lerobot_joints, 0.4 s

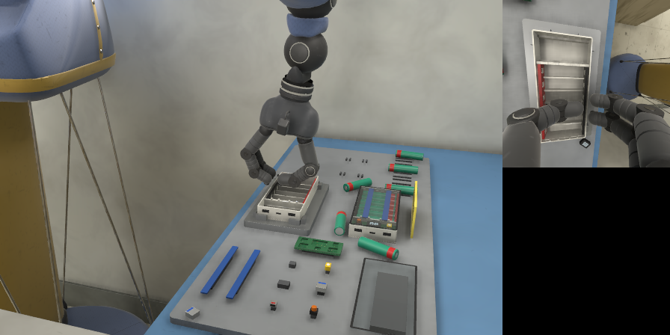R joints 99 33 -119 113 -65 9 -6, 618 -140 52, -20 4 -98, -97 12 20, 7, tips 0 -16 159, 15 14 160, -15 14 160. Torso joints 729. Base. Camera 739 -1048 433, -17 92 -36, 98 18 0
{"j1.pos": 99.0, "j2.pos": 33.2, "j3.pos": -119.5, "j4.pos": 113.1, "j5.pos": -65.0, "j6.pos": 8.9, "j7.pos": -5.5, "grip.pos": 5, "thumb_x.pos": 0.0, "thumb_y.pos": -15.7, "thumb_z.pos": 158.7, "index_x.pos": 15.2, "index_y.pos": 14.3, "index_z.pos": 160.3, "middle_x.pos": -15.2, "middle_y.pos": 14.3, "middle_z.pos": 160.4, "t1.pos": 728.9, "forward.pos": 0.0, "left.pos": 0.0, "turn_left.pos": 0.0}

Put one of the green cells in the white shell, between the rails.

{"j1.pos": 100.8, "j2.pos": 29.8, "j3.pos": -119.4, "j4.pos": 111.1, "j5.pos": -65.9, "j6.pos": 10.6, "j7.pos": -9.6, "grip.pos": 17, "thumb_x.pos": 0.0, "thumb_y.pos": -25.4, "thumb_z.pos": 158.6, "index_x.pos": 15.2, "index_y.pos": 23.3, "index_z.pos": 160.3, "middle_x.pos": -15.2, "middle_y.pos": 23.3, "middle_z.pos": 160.4, "t1.pos": 728.4, "forward.pos": 0.0, "left.pos": 0.0, "turn_left.pos": 0.0}
